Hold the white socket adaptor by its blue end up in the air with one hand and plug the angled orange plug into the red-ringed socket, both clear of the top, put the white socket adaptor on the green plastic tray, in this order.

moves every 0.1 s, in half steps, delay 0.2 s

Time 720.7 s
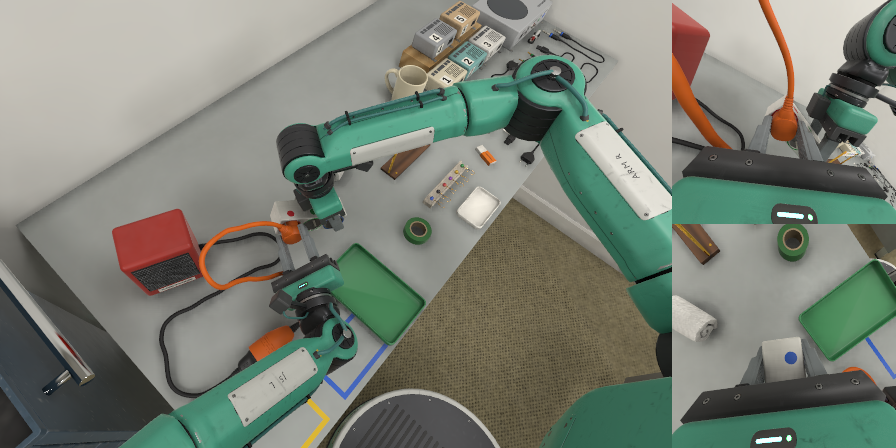C561 R518670342532595505536493407046e590597356 L498660326466510594581453534036e459603221

L498498504501504502500
L501494504493488500500
L499496506498498501500
L496498505507512503500
L495498503503502501500
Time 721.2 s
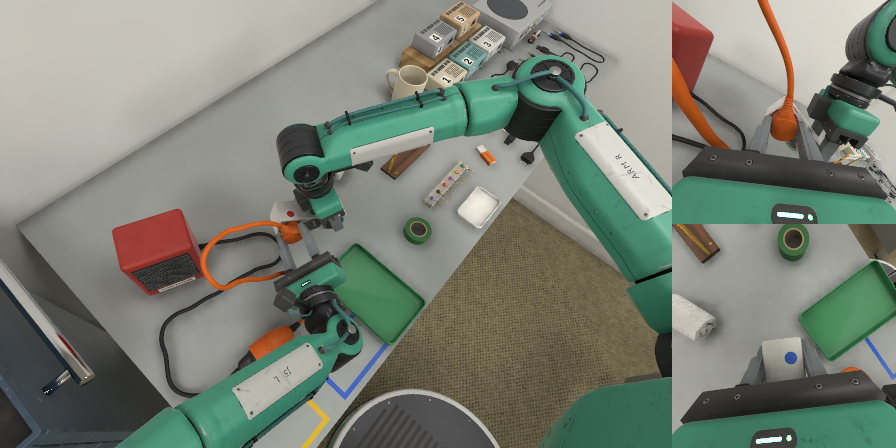C561 R518669342531595504536492407046e591597356 L498660327464511593580453537036e460603223

L501496504494488499500
L501496504497498499500
L496498505506512501500e492498488
Re493498497 L496496505503504501500
L501494504494488499500
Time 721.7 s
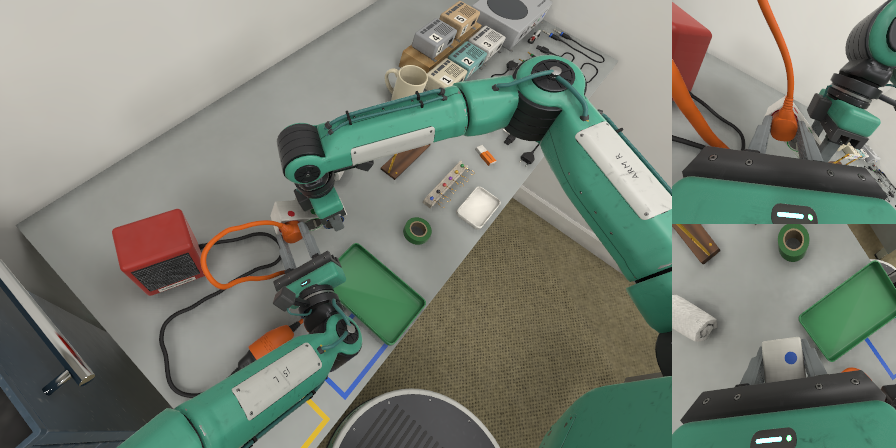C561 R518670342532595505536493407046e590597356 L498660327467510594581453534036e460603222

L499494506498496501500
L498500504507512503500
R499498491 L495498503503504501500
L499494503494490499500
L501496504500498500500
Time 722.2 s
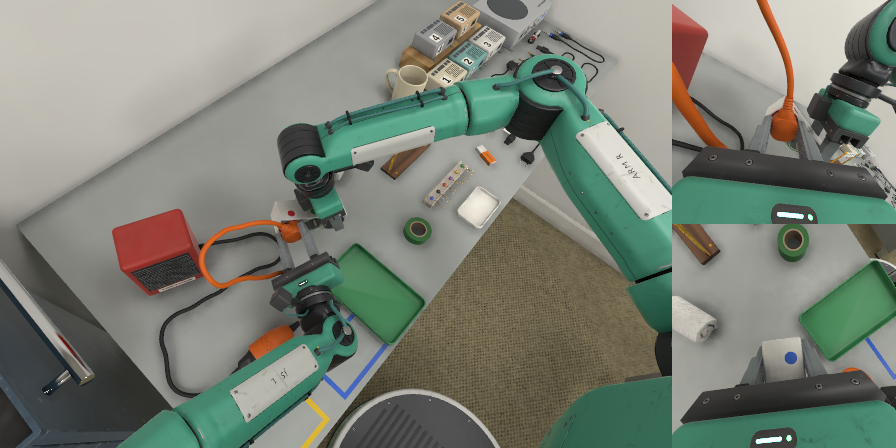C561 R518669342531595505536493407046e590596356 L498660327468509594582453532036e459603221

L498498504508512502500
L498498504503502501500
L501494504494488499500
L501496504497498499500
L497498502506512501500
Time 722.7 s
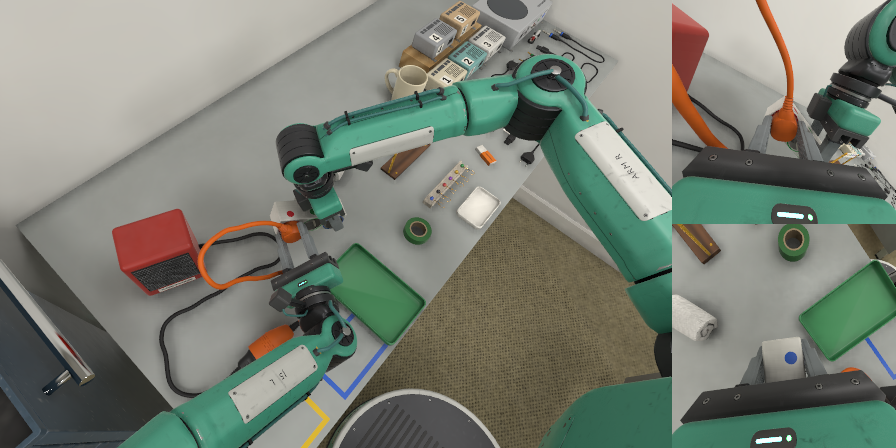C561 R518669342532595505536492407046e590596356 L498660327466509594581453534036e459604221

L496498501506508501500
L498496501500498500500e506498508
Le508496512
hold
L499496503500498500500
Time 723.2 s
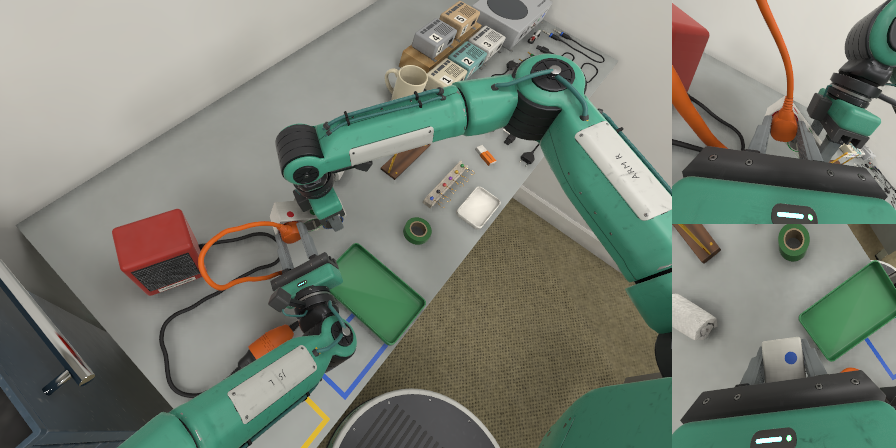C561 R518669342532595505537492407046e590596356 L498660327467509594582453533036e459604221

L498496504
hold
L499496503
R502498489500498500500 L503494501494492499500
R504498485500500500500 L504494499494488499500
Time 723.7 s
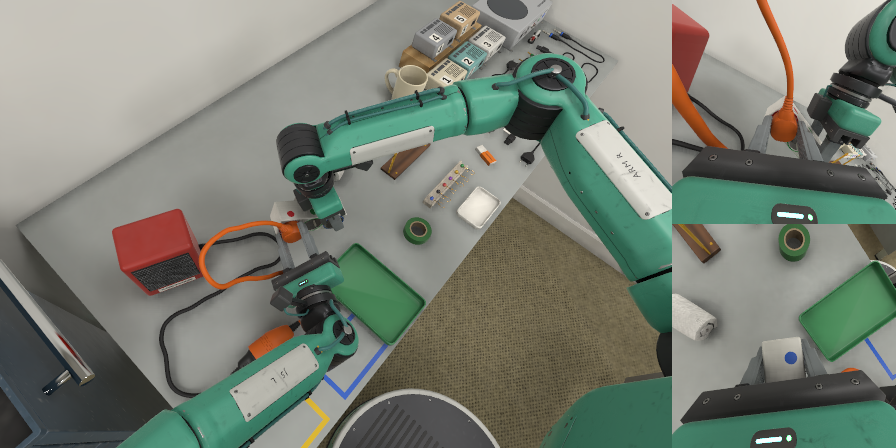C561 R518669342532595505537492407046e590596356 L498660327467509594582453533036e459603222

R504498488500500500500 L500496500503504501500
L493498500511516502500
L494496502503504501500
L502494503494486499500
R504496495498496501500 L501494504500496500500e508500512
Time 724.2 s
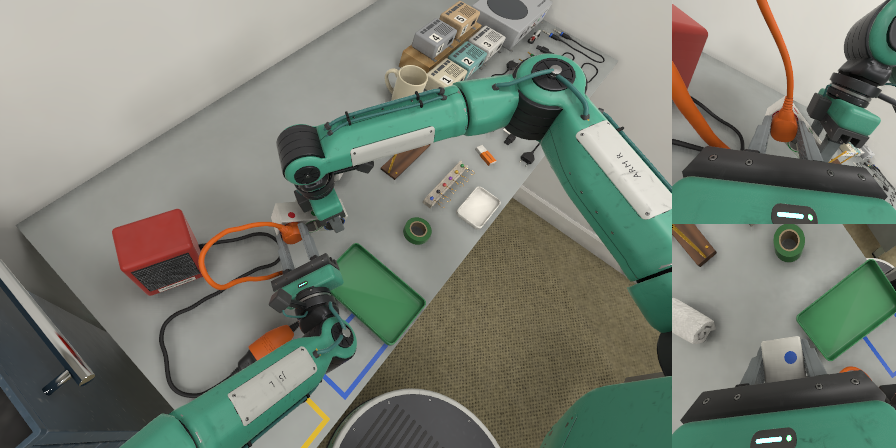C561 R518670341532595504534492406046e590596356 L498660327469508595582452531036e459604221

L497498502508514502500e490500485
Re494504499 L496496501503504501500
R499498491 L500494500494486499500
L499492503500496500500
L498502501508512502500
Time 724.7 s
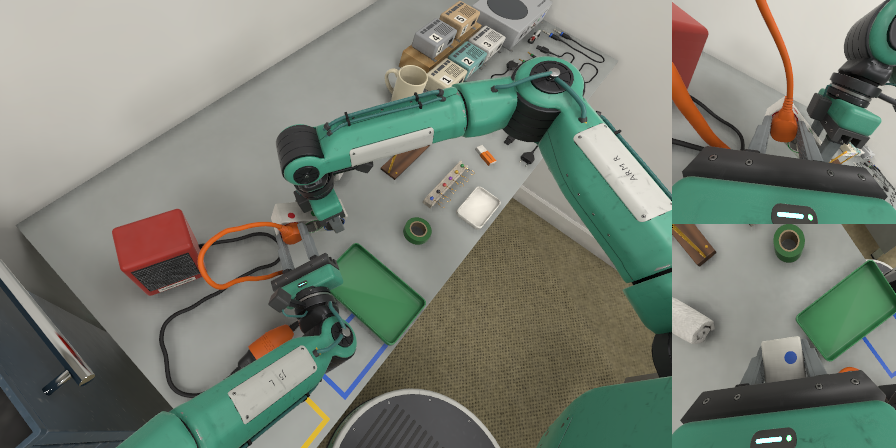C561 R518669341533595503535491407046e590597356 L498659327467510594581453534036e459603221

L496496501503502501500
L500494500492486498500
L501494502498496501500
L497498502508514502500
L496498501504504499500
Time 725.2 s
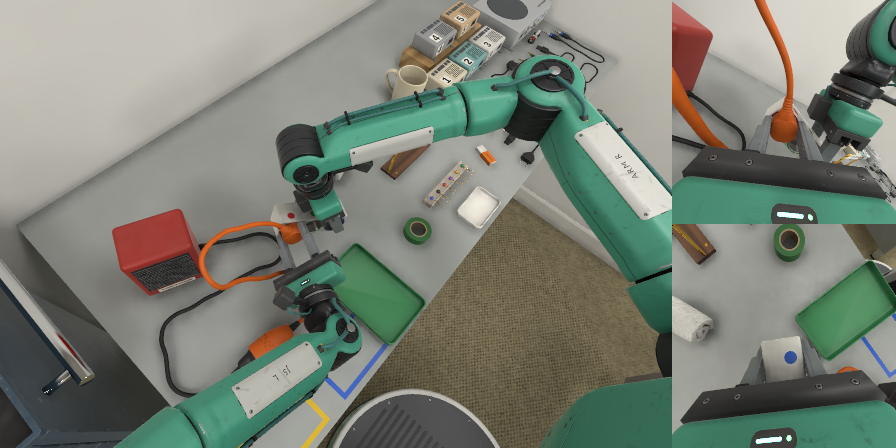C561 R518669341532595503535491407046e590597356 L498660327464512593580453537036e460603223

L500494500494486499500
L501494502498496501500
L498498501508514502500
L497496499504502499500
L500494500494486499500e512496521
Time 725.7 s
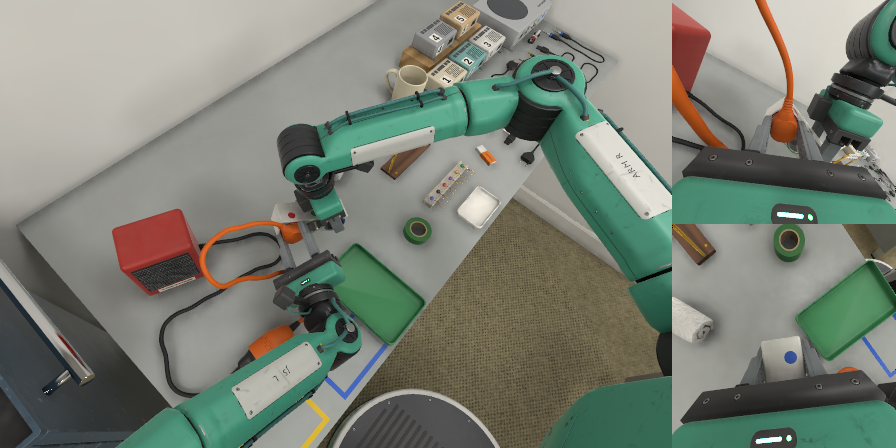C561 R519669341532595503534492406046e590597356 L498660327467510594582453534036e460603222

Re497502499 L501494502498496501500
L497498502508514502500
L496494501503504501500
L502498499492486498500
L501494502500496500500
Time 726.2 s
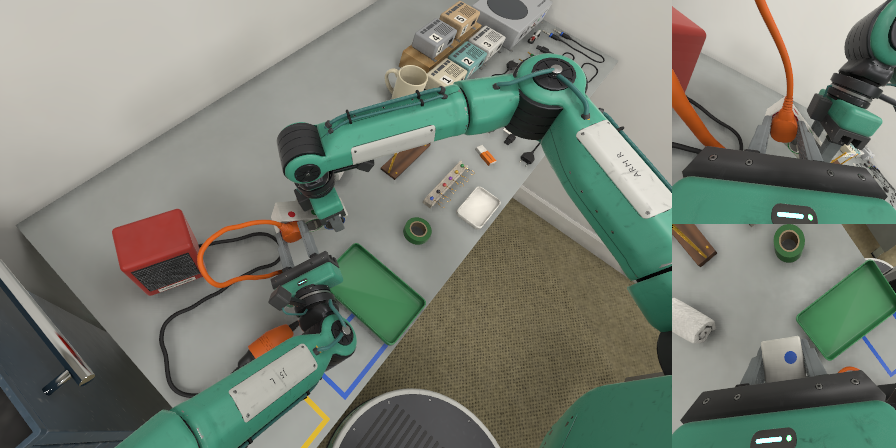C561 R518669341532595503534492406046e590596356 L498660328469508595582453531036e459603221

L498498501508514502500
L497496499503504501500
L500494500494486499500
L501494502500496500500
L497498502508512502500
